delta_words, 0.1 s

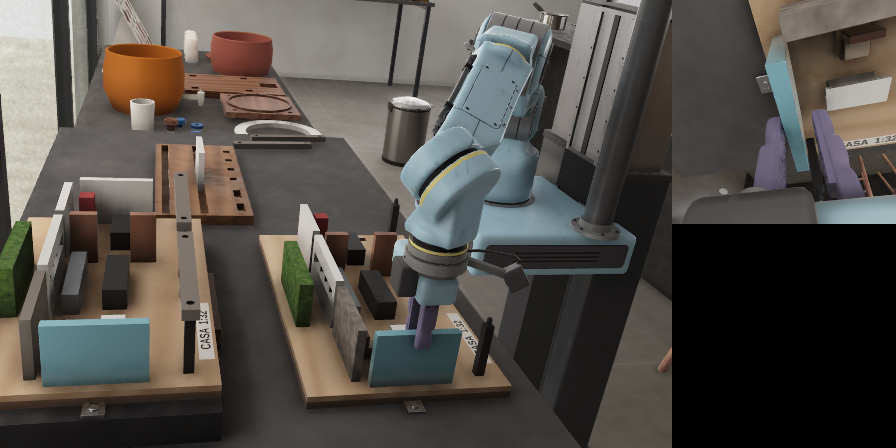R 143 422 684, 0 100 0, -22 0 98, 22. Base. Camera 508, 4 40 92, 99 -11 0

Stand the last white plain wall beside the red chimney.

R left 4 up 38 away 6 cw 1 B500500500
